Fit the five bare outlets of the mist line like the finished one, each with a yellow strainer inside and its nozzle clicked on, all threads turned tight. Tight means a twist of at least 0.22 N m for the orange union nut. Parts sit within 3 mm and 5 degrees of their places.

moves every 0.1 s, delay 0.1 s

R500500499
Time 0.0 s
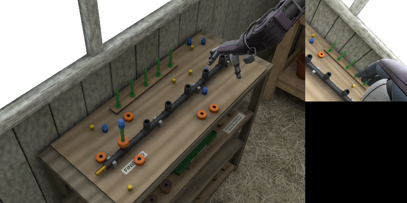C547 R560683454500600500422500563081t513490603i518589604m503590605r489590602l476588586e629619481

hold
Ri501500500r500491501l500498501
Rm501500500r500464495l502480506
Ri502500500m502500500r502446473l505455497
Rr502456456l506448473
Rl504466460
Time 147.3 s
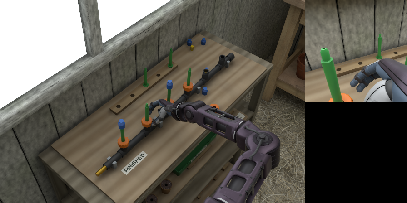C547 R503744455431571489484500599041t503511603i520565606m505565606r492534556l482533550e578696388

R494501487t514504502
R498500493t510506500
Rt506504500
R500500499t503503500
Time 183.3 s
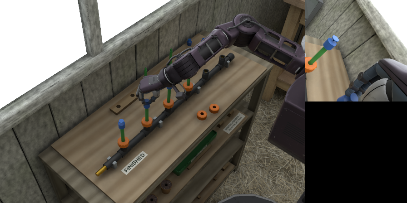C547 R500717451488599511401488501006t513528604i521545606m506549607r491536547l482535543e578675493

hold
Rt501509498i498496498m499491496
Rt501511497
Rt501512496i498495498m499490495
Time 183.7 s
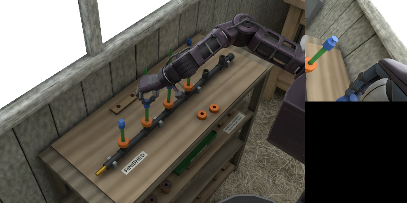C547 R500717451488599511401488501007t513527604i520544605m506548607r491536547l482535543e578675493

Rt501511497i499496499m499493497
Rt500504499i500499500m500498499
Rt500499500i500501500m500501500
Rt500496500i500503500m500503500
Rt500495500i500505500m500506500
Rt500485499i501518499m500516498r500500503l500500501
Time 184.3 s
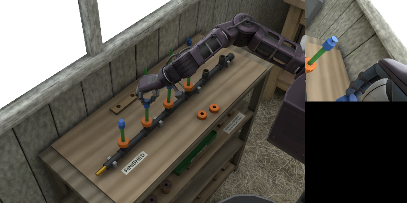C547 R500717452488599511401488501013t513524604i520548606m506551607r491536547l482535543e578675493

Rt500488500i500517499m500513498r500499503l500498505
Rt500495500i499512500r500498506l500499504
Rt500501500i499503500m499502499r500500503l500499502
Rt500503500r500500503l500500501
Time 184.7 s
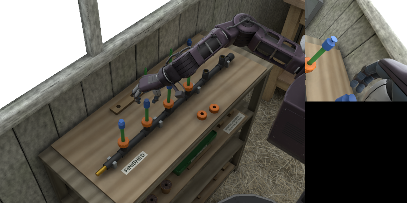C547 R500717452488599511401488501037t513514604i520563605m506564605r491534552l481533547e578675493

Rr500500502l501500501
Rr500500502
Rl501500501
Rr500500501l500500501
R501498499l500500501
R501492504501501500500l500500501
R500487512501502500500r500499501
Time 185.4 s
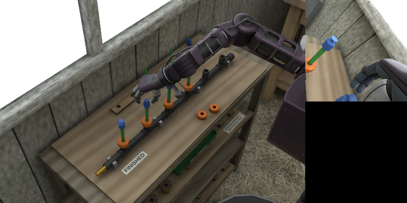C547 R500716452488599511401488501034t513516604i520563605m505563605r491534555l482533549e578675493

R499495529500504500500l500500501
R498509543500505500500
R497523552500505500500e512514524
R496531552500505500500
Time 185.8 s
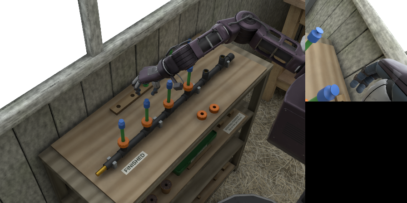C547 R499716464489599512401488506034t513516604i520563605m505563605r491533556l482533550e582677500

R494533551498506499500
R493533551496507497500
R492528553495506496500
R493523556495505495500
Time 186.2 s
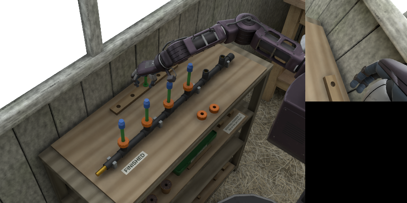C547 R496729485493599509401491515034t513516604i520563605m505563605r491533556l482533550e585686506

R497515557494504496500
R503507554495503496500
R508501546496501497500
R510498535
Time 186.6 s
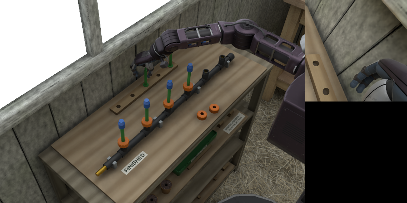C547 R496735507499600502402499520034t513516604i520563605m505563605r491533556l482533550e587691508

R507498519499499500500
R503499506
R501500499500500500500
R500500498
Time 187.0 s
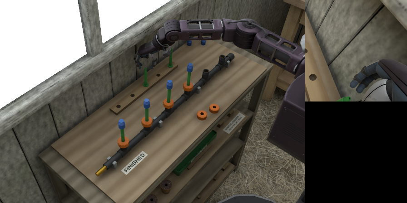C547 R498734514500600500402500519034t513516604i520563605m505563605r491533556l482533550e588692510

hold
R500503498t500511500i500489500m500489500
R500510498
R500515498500500499500t500511500i500488500m500488500
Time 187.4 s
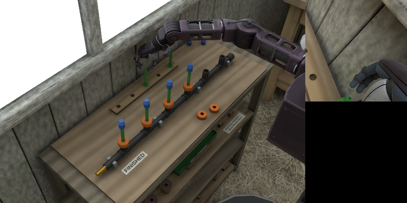C547 R498735514500600500402500519025t513521605i520558605m505558605r491533556l482533550e588693510

R500515498t500502500i500499500m500499500e498505499
R500511498t500506498i499497499m500498499r500501498l501500499e499503499
R500505498t500500499i500499500m500499500r500501500l501500500
Rt500504499i499496499m500496499r500500499
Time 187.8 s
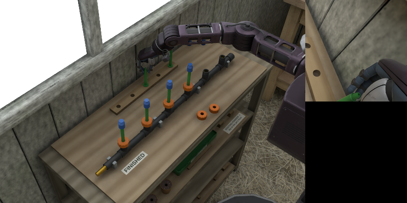C547 R498741514501600500402501519010t513529604i520551605m505552605r491534555l482533549e588695510

Rt501507498i499495499m500495499r500500498l500500498
Rt500501501i500498500m500498500r500500501l500499500
Rt500498500i501500500m500501500r500500501
Rt500503499i500498499m500499499r500501500
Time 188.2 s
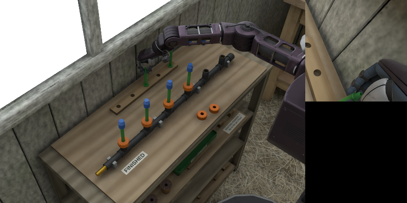C547 R498741514501600500402501519007t513529604i520549605m505549605r492534555l482533549e588694510

Rt501509497i499496498m500497498r500500497l500500498
Rm500496498l501500498
Ri499496499m500496499r500500498
R502495498m500495499r500500498l501501498
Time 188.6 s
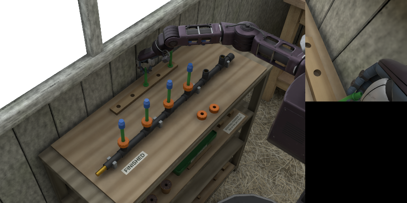C547 R498741514501600500402501519005t513531603i520548604m505549604r492534553l482532548e588694510

R506487499r500500498
R518480501i499495499r500500498l500500498
R537479503t500508498r500500498l500500498
R551480504e549483535
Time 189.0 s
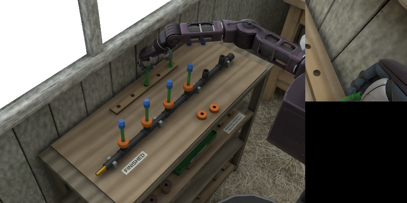C547 R502736514500600500402500519005t513531603i519547605m505548605r492534551l483533546e595691516

R558481504m500495498r500500498l500501498e554483533
R557480503
R557480503
R556479504t501509497r500501499l500501499
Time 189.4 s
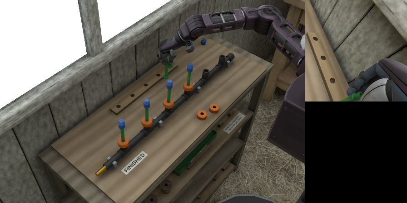C547 R524728516500600501402500519005t513530604i519547605m506548605r492534549l482534544e615685527

R557479504
R556479504
R554481503
R547484502500500500500r499501499e548495503
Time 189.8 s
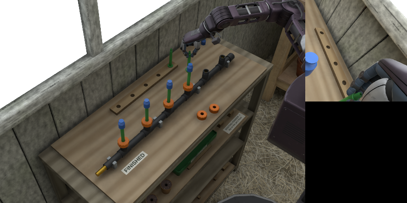C547 R546721518500600500402500519005t513530604i519547605m506548605r492535548l482535543e636683532

R539489501e539496500
R526494501
hold
hold
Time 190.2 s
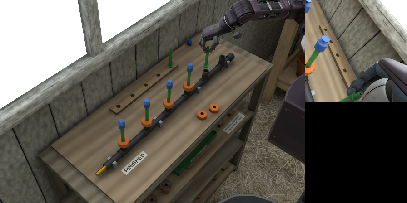C547 R560717519499600501402499519005t513530604i519547605m506548605r491536547l482535543e647682532

R499500499
hold
R500501499
R500508499500500501500
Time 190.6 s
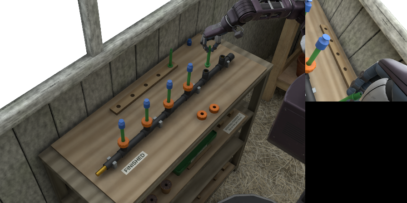C547 R560717519500600500402500519005t513530604i519547605m506548605r491536547l482535543e647682532

R500517499
R500522499500500501500
R499519499
R500512498
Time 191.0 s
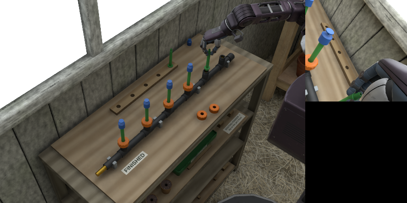C547 R560723519499600500402499519005t513530604i519547605m506548605r491536547l482535543e648685532

hold
hold
R500500499
hold
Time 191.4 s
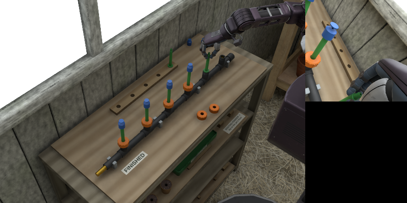C547 R560725519498600500402498519005t513530604i519547605m506548605r491536547l482535543e648686532

Rt500504499i500498500m500497499
Rt500499500i500499500m500499500
Rt500498500i500502500m500502500
Rt500496500i500504500m500504500
Rt500490500i500513500m500512500r500500501l500500501
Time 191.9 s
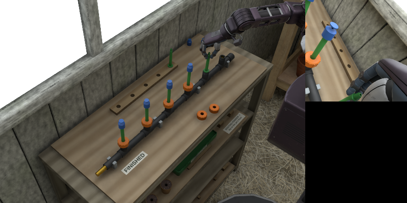C547 R560725519498600500402498519008t513528604i520548605m506549605r491536547l482535543e648686532

Rt500477500i500526499m500524499r501497503l501498502
Rt500477501i500525500m500524500r500499505l500498504
Rt500483500i500516500m500516500r500499503l500499503
Rr500500502l500500502
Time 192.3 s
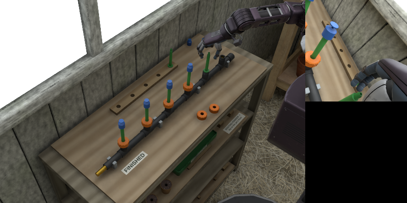C547 R560725519498600500402498519054t513507605i520573605m506573605r492534551l482533546e648686532

Rr500501503l500501503
hold
hold
Rr500500501
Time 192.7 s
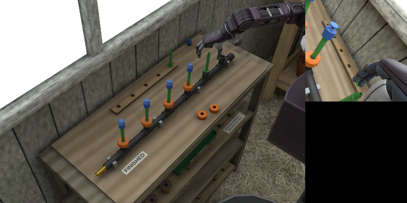C547 R560725519498600500402498519061t513502604i520576606m506576605r491535554l481534549e648686532

hold
R500494498r500499501
R500484497
R500481485497500501500l501499500
R502489467492500502500
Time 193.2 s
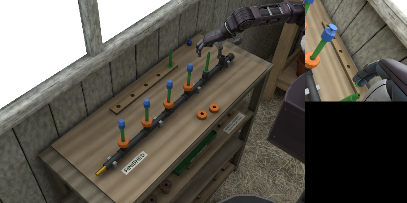C547 R560722519498600500402498519061t513502604i520576606m506576605r492534555l482534549e648684532

R505502452487500502500
R507513448486500502500l500500501e501505501
R506522449485499502500l500500501e498510501
R503530452485499502500e495517502
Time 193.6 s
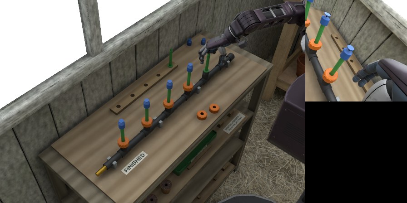C547 R562723501495599484402499520061t513502604i520576606m506576605r492534555l482533550e648686532

R499537458485500502500e491525502
R494542463485500503500
R489545470486500503500
R485546476486500502500
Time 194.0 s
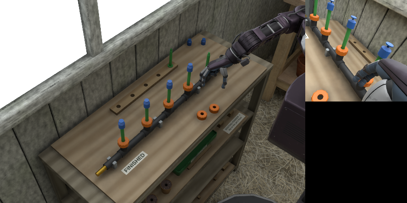C547 R561738485493593464402499519061t513502604i520576606m506576605r492534555l482533550e643697533

R483542484489500502500
R484535489492500502500
R489523494496500501500e491513498
R494511497e494505499
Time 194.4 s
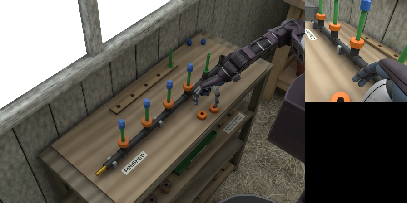C547 R555753478491587452402500519061t513502604i520576606m506576605r492534555l482533550e638708532

R498502499
hold
hold
hold
R498506495t500506500i500496500m499495500
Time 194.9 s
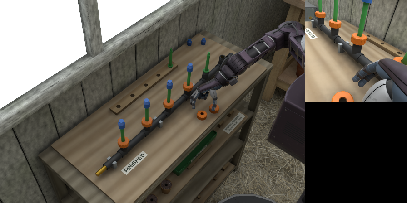C547 R554754478491587451402500519061t513502604i520576606m506576605r492534555l482533550e637708532

R497513492499500500500
R497515490m500495500
R498513491t500505500i500496500m500495500
R499508494t500505500i500496500m500495500
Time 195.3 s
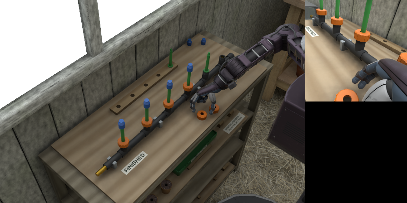C547 R553759475491586450402500519051t513508604i520572606m505571605r492534555l482533550e635712531

Rt500505500i500496500m500495500
R500500499t500504500i500496500m500495500
Rt500504500i500495500m500495500
Rt500504500i500495500m500495500
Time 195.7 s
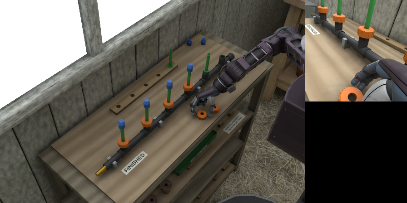C547 R553760475491586450402500519040t513513604i520567606m505565605r492534555l482533550e635713530

Rt500504500i500495500m500495500
Rt500499500i500494500m501500500
Ri500494500m500501500
Rt500503500i500498500m500498500
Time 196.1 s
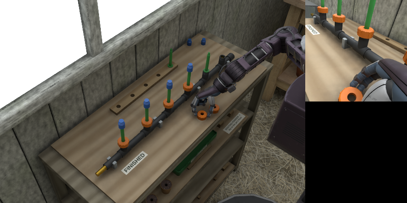C547 R553760475491586450402500519036t513514605i520561606m506562605r492534555l482533550e635713530

R500498499t500511499i500498499m500495499r500500499l500500499
R503491497t501515498i499497499m500493499r500500497l501500498
R506481495t501511499m500496499
R512469497t501510498i499494499m500495498l501500498
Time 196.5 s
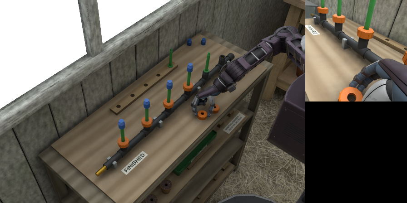C547 R554758474491586450402500519033t513516605i520561606m506561606r492534554l482533549e636712531

R517460501t501510498m500494498r500500498l500500498
R517455511500503500500t501511498r500500498e524469506
R512453521500506500500t501513497r500500498l500500498e525467504
R507454531500510500500t501514497i499493498m499493498r500500498e527469502
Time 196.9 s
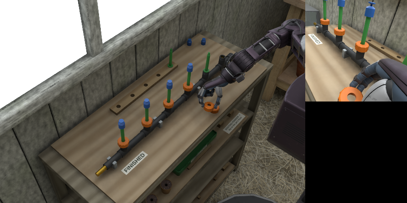C547 R560743477489586451402500522033t513515605i520561606m506561605r492534551l482533546e644701533

R503456535500513500500t501515497i499492498r500500498l500501498e524474500
R501460538500515500500r500500498
R500462540500516500500r500501498l500501498
R499465543501514500500
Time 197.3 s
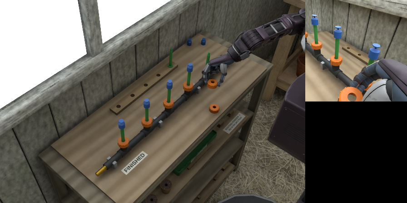C547 R561726491480586453408500539032t513516604i519561605m505561605r492534549l482534544e653692532

R498468545501512499500
R497475546500508500500
R497481546500504500500
R499493539t500515497r500501499l500501499
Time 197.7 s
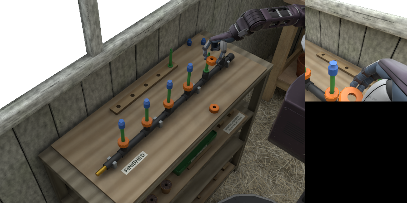C547 R560715510474586457414500552032t513516604i519561605m505561605r492534548l482534543e656689532

R500501529
R501504515
R500502505
hold
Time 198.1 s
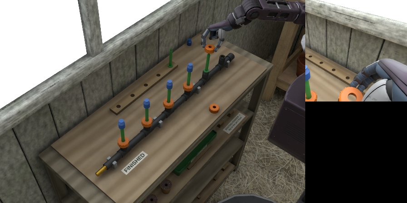C547 R560714520474586457414500552032t512516604i519561605m505561605r492535547l482535542e658690532

hold
hold
R499509498503500498500
R499519497506500496500
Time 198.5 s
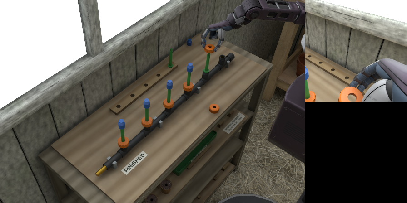C547 R560715520475587458414500552032t512516604i519561605m505561605r492535547l482535542e657690532

R499527497e497503500
R499529498
R500531499
R500532499
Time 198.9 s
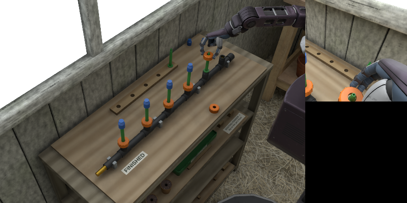C547 R559727520477589462414500552032t512516604i519561605m505561605r492535547l482535542e657692532

R500534499
R500533499
R500528499
R500520499
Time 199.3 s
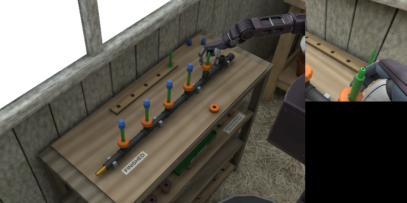C547 R560739520477589461414500552032t512516604i519561605m505561605r492535547l482535542e657698532

R500511499
hold
R500500498
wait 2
R499501497495500503500t501507499i500496499m500496499
